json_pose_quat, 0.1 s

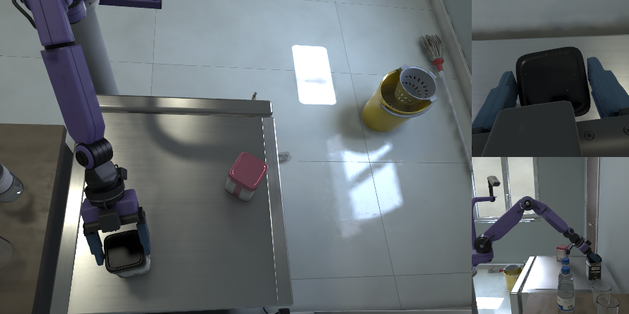R 696 204 984, 68 18 -71, 19 -98 -7, 81. Camera 813 323 1726, -40 14 -91, 5 99 14
{"arm": {"position": [0.696, 0.204, 0.984], "rotation": [0.067, -0.922, -0.074, -0.374], "gripper": 0.081}}

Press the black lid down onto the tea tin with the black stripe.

{"arm": {"position": [0.698, 0.207, 0.983], "rotation": [0.060, -0.924, -0.076, -0.369], "gripper": 0.071}}
